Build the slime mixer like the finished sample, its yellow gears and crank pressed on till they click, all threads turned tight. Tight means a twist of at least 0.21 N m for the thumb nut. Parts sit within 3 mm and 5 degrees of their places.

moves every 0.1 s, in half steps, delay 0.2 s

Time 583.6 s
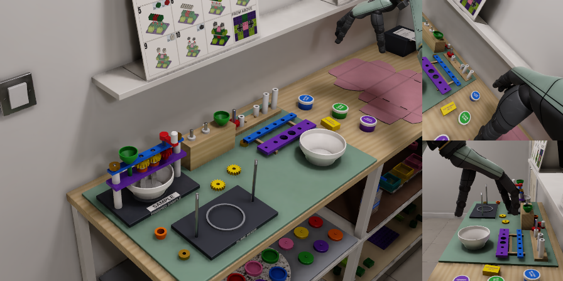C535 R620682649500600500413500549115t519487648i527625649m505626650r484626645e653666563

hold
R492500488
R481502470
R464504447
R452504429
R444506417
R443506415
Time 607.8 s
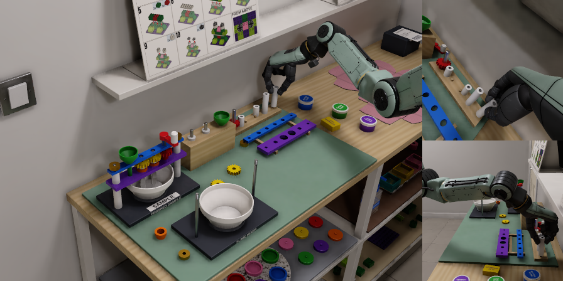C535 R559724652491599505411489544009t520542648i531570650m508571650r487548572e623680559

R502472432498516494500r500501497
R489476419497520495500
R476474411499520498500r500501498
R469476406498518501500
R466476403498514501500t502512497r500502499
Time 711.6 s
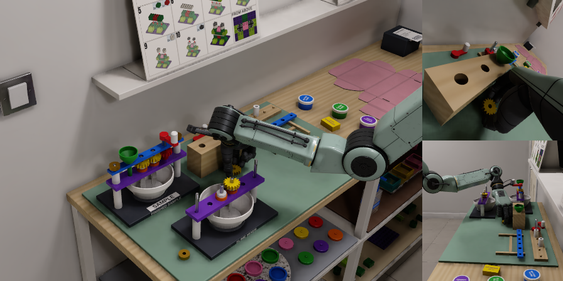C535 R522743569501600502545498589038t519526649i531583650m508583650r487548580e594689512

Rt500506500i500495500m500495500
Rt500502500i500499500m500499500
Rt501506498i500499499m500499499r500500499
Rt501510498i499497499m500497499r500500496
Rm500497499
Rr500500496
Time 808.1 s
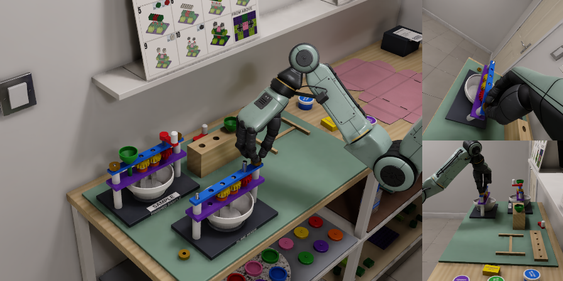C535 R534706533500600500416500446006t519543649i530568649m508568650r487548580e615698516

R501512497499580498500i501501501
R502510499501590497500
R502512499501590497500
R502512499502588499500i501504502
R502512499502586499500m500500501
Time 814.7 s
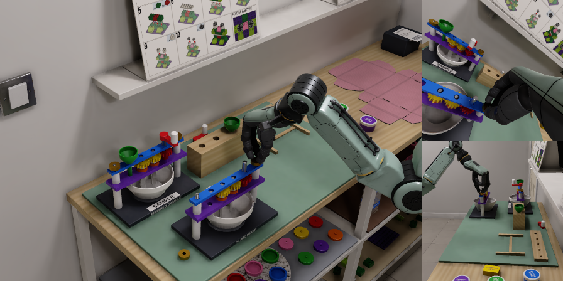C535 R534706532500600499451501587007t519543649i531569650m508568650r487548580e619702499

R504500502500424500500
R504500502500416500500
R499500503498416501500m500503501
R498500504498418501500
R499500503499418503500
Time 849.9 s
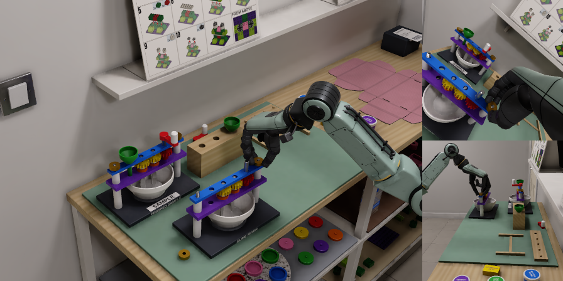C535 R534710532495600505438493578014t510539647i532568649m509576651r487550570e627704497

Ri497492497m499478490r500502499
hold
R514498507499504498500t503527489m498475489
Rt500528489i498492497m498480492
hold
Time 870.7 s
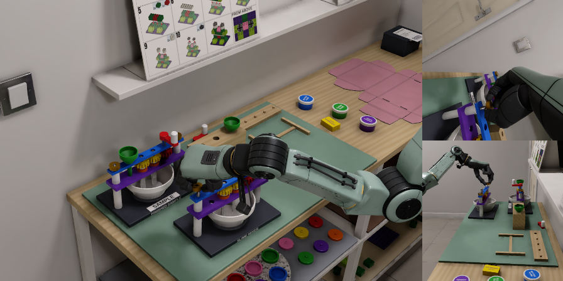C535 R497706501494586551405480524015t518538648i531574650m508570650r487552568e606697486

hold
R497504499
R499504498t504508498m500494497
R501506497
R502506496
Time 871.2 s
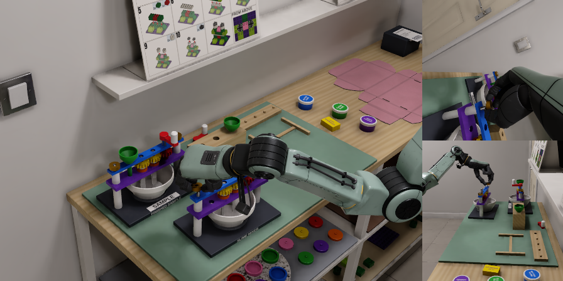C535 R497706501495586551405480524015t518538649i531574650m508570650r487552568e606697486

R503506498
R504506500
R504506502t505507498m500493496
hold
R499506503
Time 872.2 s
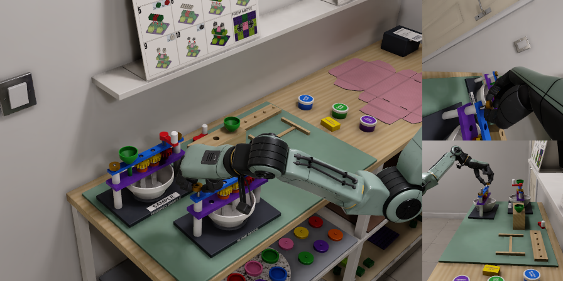C535 R497706502494586551405480524015t520538648i531575650m508570649r487552568e606697486

hold
hold
hold
R500498500
R500490500
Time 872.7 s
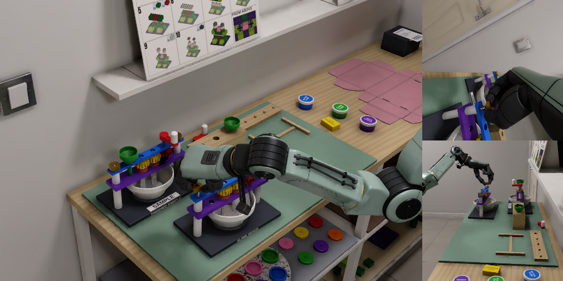C535 R497706501494586551405480524015t519538648i531574650m508570649r487552568e606697486

R500484500
R500482500
R500488500t499508498m500496498
hold
hold
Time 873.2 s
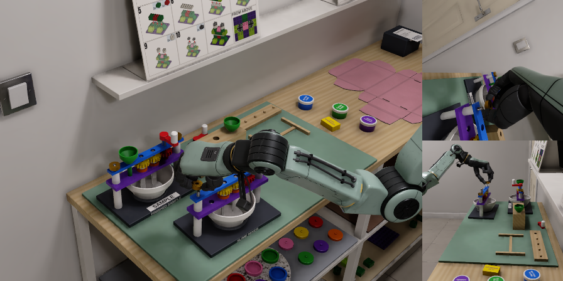C535 R497703501495586551405480524016t522537648i531575650m508569649r487552568e605696485

R500500500
R500500500502500499500
R502504499504500500500
R502506499508500502500
R503508498508500502500
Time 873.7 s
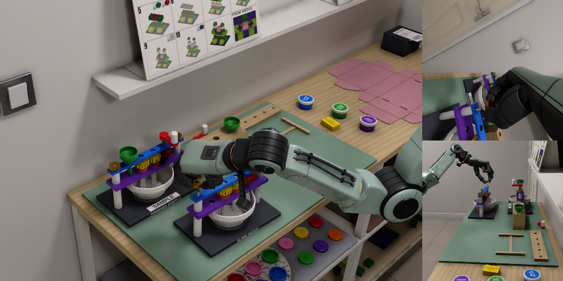C535 R497703501495586552405480524016t521537648i531574650m508569649r487552568e605696485

R503510498508500502500
R502512499508500502500
R500512500
R500512500
R500512500t499508498
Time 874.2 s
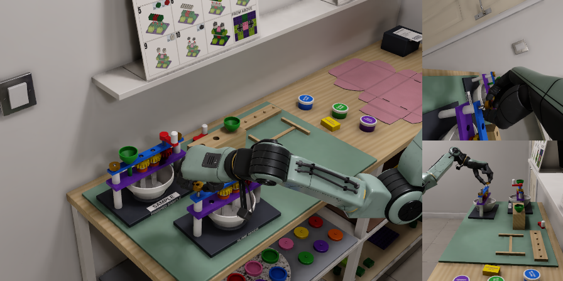C535 R497705501494581558405477522016t521537648i531574650m508569649r487552568e608697485

hold
R500510500
hold
Rt503507499m500493496
hold
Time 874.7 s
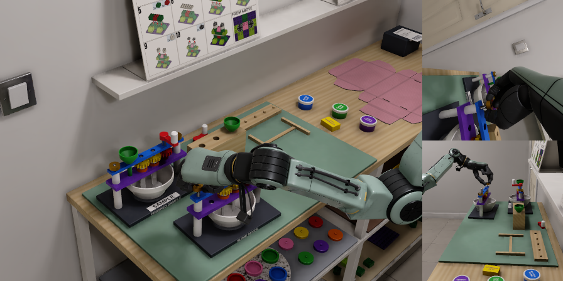C535 R497706501493581558405477522015t517538648i531574650m508570650r487552568e608697485

R499506503
hold
R498506501
R499506498
R501506497t504508499
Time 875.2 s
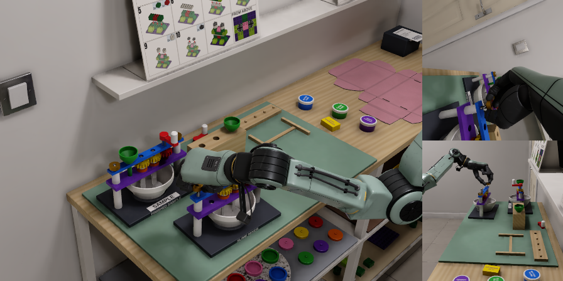C535 R497706501493581558405477522016t518538648i531574649m508570650r487552568e608697485

R503506498
hold
R504508500
R504508502
R502506503
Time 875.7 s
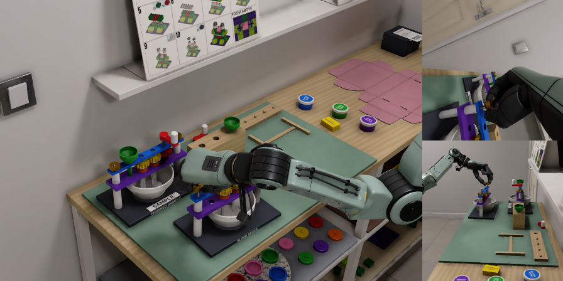C535 R497706501493581558405477522016t518538649i531574650m508571650r487552568e608697485

R500506504t504507498
R499508506
R498508504
R497506502
R498508501
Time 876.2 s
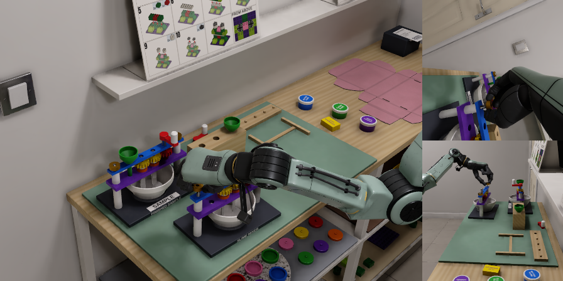C535 R497706501493581558405477522016t519538648i531574650m508570649r487552568e608697485

R502508499
R502508499
hold
hold
R500500500
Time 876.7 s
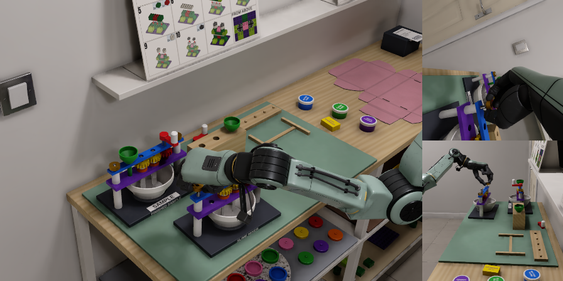C535 R497706501493581558405477522016t519537648i531574649m508570649r487552568e608697485

R500490500
R501484502
R501482502
hold
R500496500
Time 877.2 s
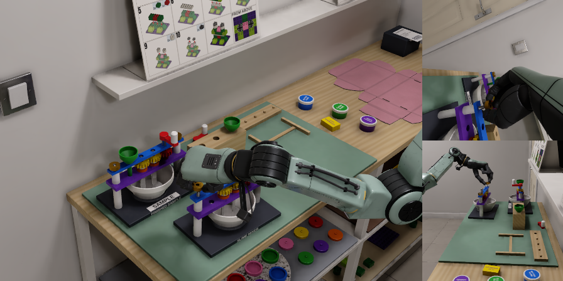C535 R497704501494581558405477522016t522537649i531574650m508569649r487552568e607697484

hold
Rt500509498i498494498m499495498
R500500500502500499500
R499508498502500496500
R497518499502500496500
R497520499502500496500
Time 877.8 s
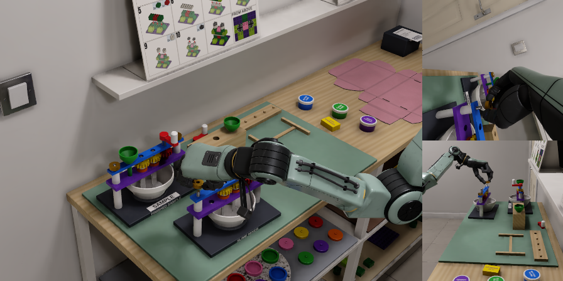C535 R497703501494581559405478522016t521536649i531574649m507568649r487552568e606697484

R500516500
R500510500
R500510500
hold
hold
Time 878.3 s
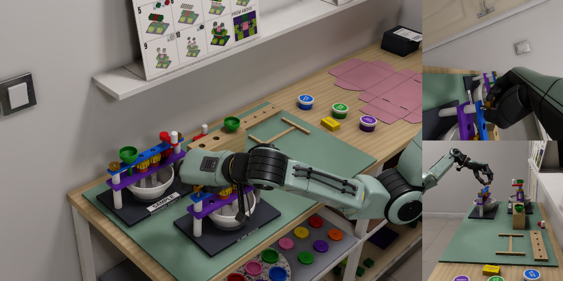C535 R497706501496580560405479522016t519537649i530574649m507569649r487552568e606697484

R498506501
hold
R498506501
R499506498
R501506497
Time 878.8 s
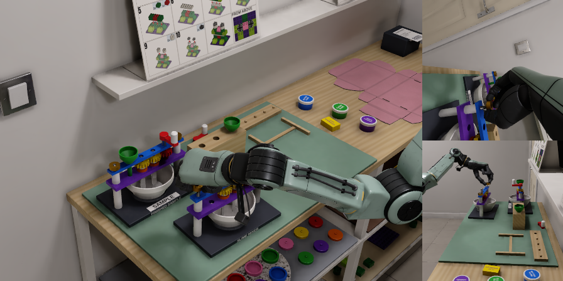C535 R497706501496580560405479522016t519537649i530574649m507569649r487552568e606697484

hold
R503506498
R504506500
R504506502
R502506503
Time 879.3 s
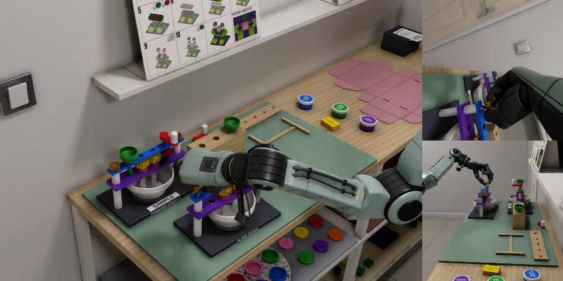C535 R497706501496580560405479522016t519537648i530574649m507569650r487552568e606697484

R500506504
R498506504
R497506502
hold
R500508500
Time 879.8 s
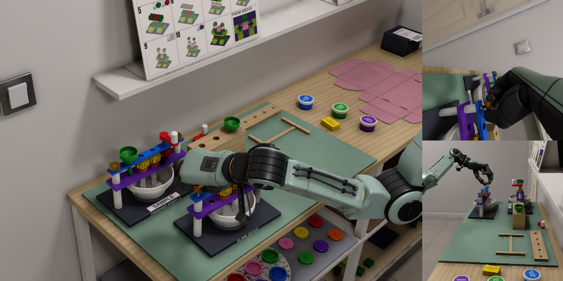C535 R497706501496580560405479521016t519537649i530574649m507569649r487552568e606697484

hold
hold
hold
hold
R500498500
R502490499
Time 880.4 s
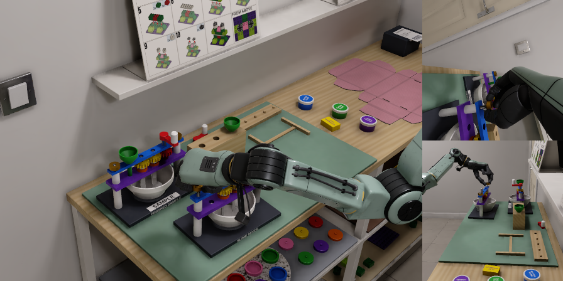C535 R497706501496580560405479522016t519537649i530574649m507569649r487552568e606697484

R500484500
R500482500t500509498
R500488500
hold
hold
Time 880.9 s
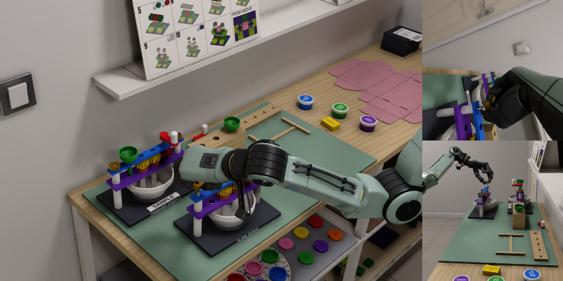C535 R497703501496580559405479522016t520537649i530574649m507569649r487552568e605696484

hold
R502502499502500499500
R502504496506500498500
R503506493508500497500
R503508493507500496500
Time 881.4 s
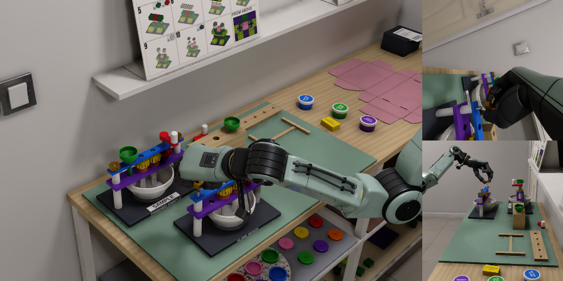C535 R497703501497579561404480521016t520537649i530574649m507569649r487552568e605696483

R501508494505500497500t499509498
R501506494506500498500
hold
hold
Ri500495499
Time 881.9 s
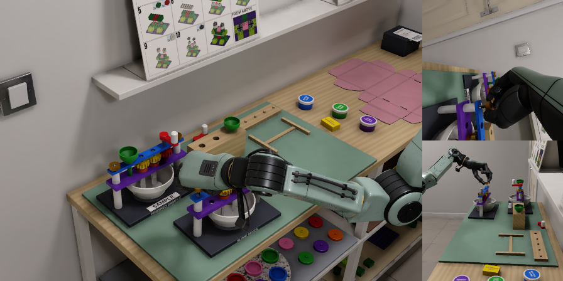C535 R498705500498576565404481520016t519536649i530574649m507569649r487552568e605696482

hold
hold
R500502500498500501500
R500502500499500503500
R500504500499500503500
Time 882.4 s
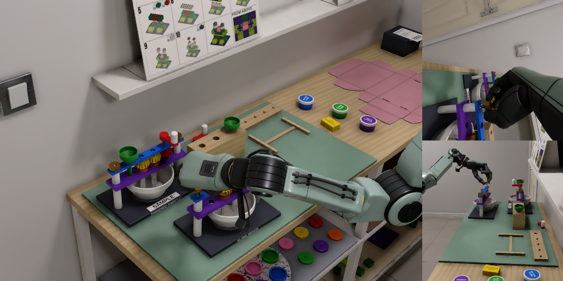C535 R498705500498576565404480520016t519537649i531573650m507569649r487552568e606696482

R500504500499500503500
R500508500499500503500
R500510500
hold
hold
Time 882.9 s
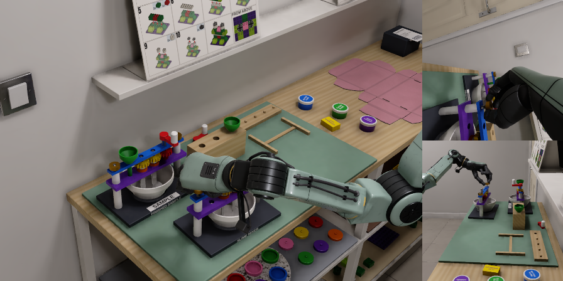C535 R498707499497576565405478520016t519537649i531573650m507569649r487552568e607697483

hold
R500502500
R500506500
R501506502
R500506500500502500500
R498504501500514500500
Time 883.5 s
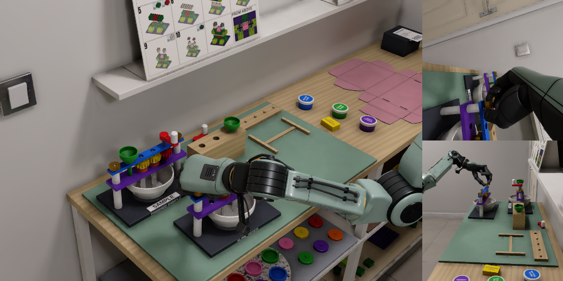C535 R498708499497576565404479520016t519537649i531573649m507569649r487552568e607697483

R496504500500528500500
R494502502500534500500
R494502502499536498500
R495502503499536498500
R495502503500532500500
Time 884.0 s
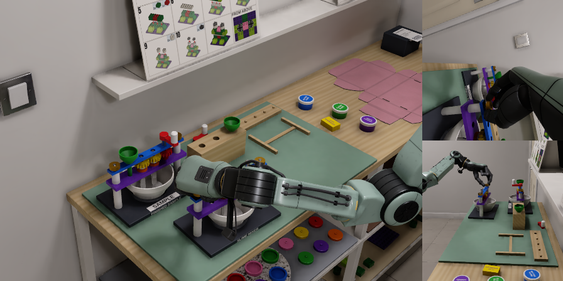C535 R497708499509576564411478539016t519536649i531573649m507569649r487552568e598692479

R497502502500520500500t502510497
hold
hold
hold
Rt501507498i499497499m500496498
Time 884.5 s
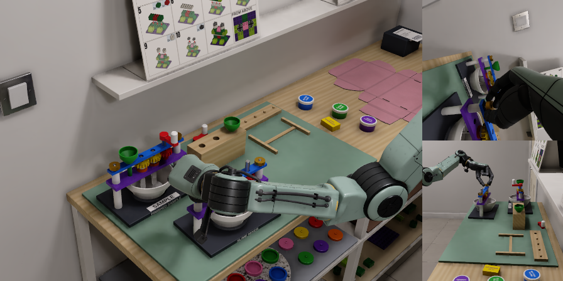C535 R497708499522576561420478556015t519536649i531573649m507569649r487552568e591687476

Rt500502500i500499500m500499500
Rt500499500i500501500m500501500
hold
Rt500499500i500501500m500502500
Ri500501500m500502500
Rt500497500i500503500m500505501
Rt501494500i500507500m500511501r500499503
Rt501496500i499506500m501513501r500499506
Rt501499500i499503500m501508500r500499506
R500496500m501502500r500499506
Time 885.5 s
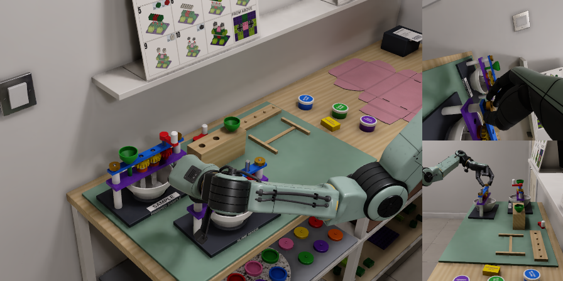C535 R497709500522576561420478556028t519531649i531580650m507577649r487551569e591687476

R500482500r500498505
R500470500498500501500t500501500r500498505
R501474502490500504500
R502486503482498505500
R503494505477498505500
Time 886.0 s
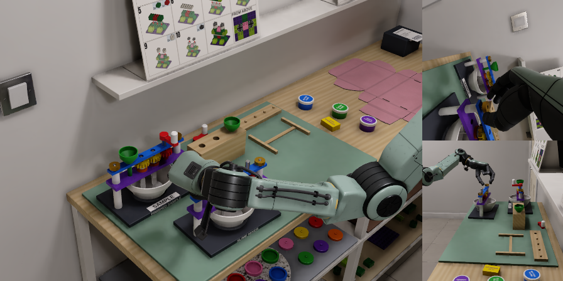C535 R497705499521577560420479556031t520531649i531581650m508581649r487548579e591687477

R503496505477498508500
R503498505477498508500
R503498505477498508500
R503498505477498508500
R503498505477496508500
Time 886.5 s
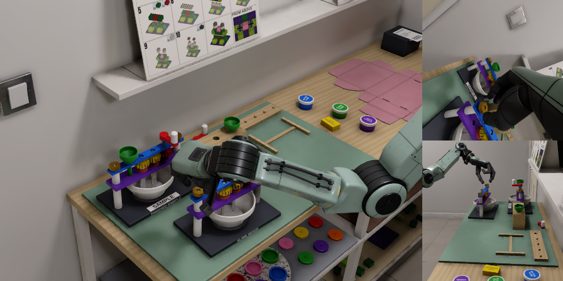C535 R497704500514590542420486558031t520531649i531581650m508581649r487548579e593689481

R503500505475496506500
R503500505475498506500
R500498504477498508500
R502498506477498508500
R503500505477498508500
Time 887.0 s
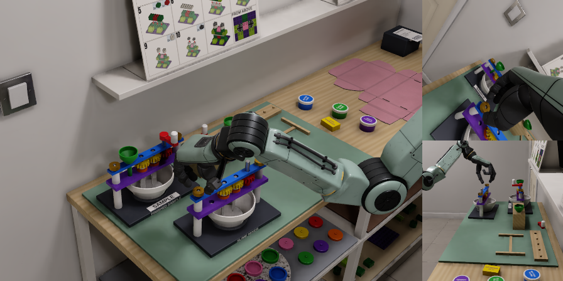C535 R498704500507598521419493558031t520531649i531581650m508581649r487548579e595691487

R503500505478498507500
R503500505482498505500
R502500503486498504500
R501500502492500503500
R500500500
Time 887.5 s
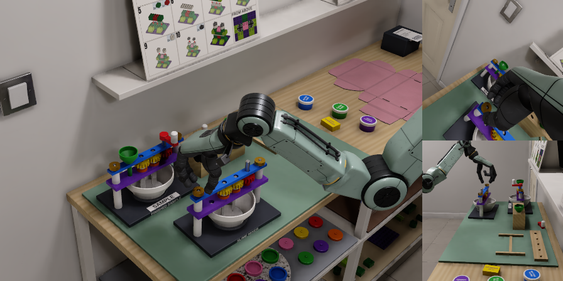C535 R498704501501600502418500557031t520531649i531581650m508581649r487548579e598693491

hold
hold
Rt500502500m500499500
R500500500502500499500t500505500i500496500m500495500
Rt500509500i500493500m500492500
R500500500500494500500t500510500i500490500m500490500
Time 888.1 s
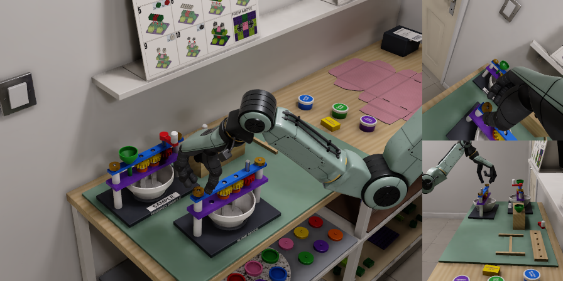C535 R498704501500600500418500557029t520532649i531581650m508581649r487548579e597693492

R501500502500466500500t500504500i500491500m500495500
R502500503500436500500t500504500i500496500m500495500
R500500504500422500500t500501499i500501500m500499500
R500500504498418501500t500506498i500500499m500498499r500500499
R499500503498418501500t499500500i500501500m500501500r500500501
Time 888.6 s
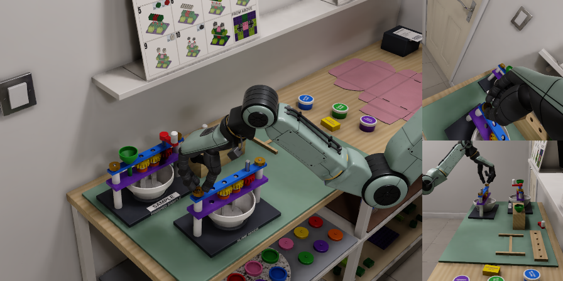C535 R498704501501600501404501528009t520542649i531570650m508570650r487548579e600694496

R498500501498418501500t500502500i500498500m500498500r500500499
R498500501498416501500t500505499i500497500m500497499r500501497
R499500503498414501500t501508497i499495499m500495498r500500496
R498498504498412501500t500498501i500500501m500501501r500500502
R498500504497426499500t500496501i500502500m500502501r500500503
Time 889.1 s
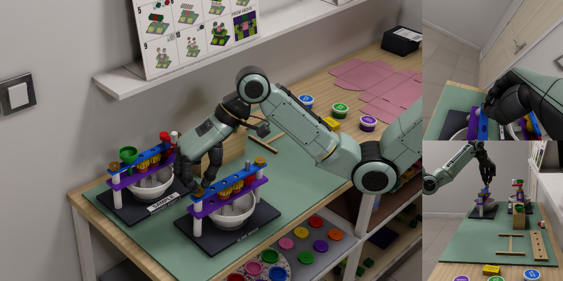C535 R498704501500600501412500452002t520547647i531569649m508567649r487549577e593690506

R498508501497460499500t500499501i500500499m500500501r500500501
R500512500500502500500t500498501i501500500m500501500r500500501
R502506499500546500500i500500501
R504506500499576498500i500500501m500502501
R502508499500586500500i500502501
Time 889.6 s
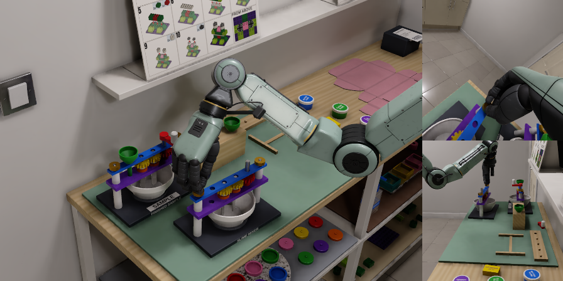C535 R498705501499600500434500425003t520546648i531568649m508568649r487548579e590687509

R499508498502584499500
R497508499502582499500
R498508501502582499500i501503502
R500508500502582499500i501504502
R500508500502582499500
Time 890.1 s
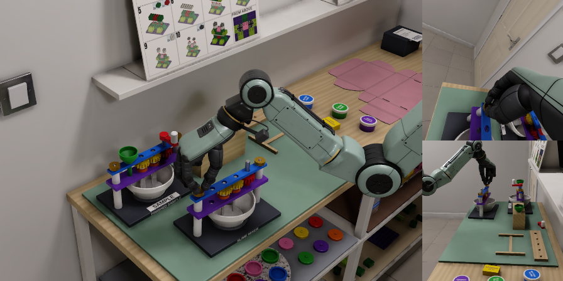C535 R498705501500600500400500492004t520544649i530566649m508568649r487548580e600694499

R498508501502582499500i501505501
R498508501502584499500i501506501
R498508501502584499500
R498508501502586499500
R498506501502578499500i500506502
